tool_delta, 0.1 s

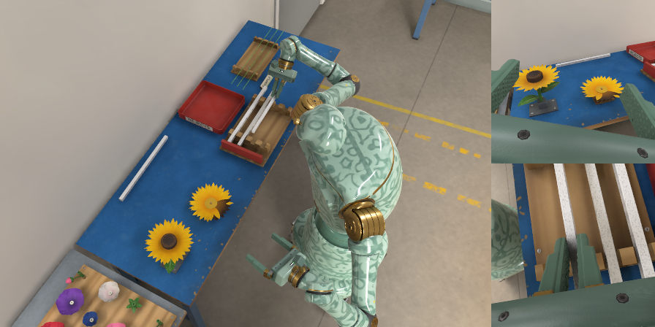R 69 1495 1327, -31 77 -56, -88 -1 47, 10. L 2 1308 552, -74 7 67, 65 31 69, 110. Base. Camera 1621, -3 84 55, 100 4 0

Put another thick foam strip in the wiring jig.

R499499502500500500499 L500500500 B500500500
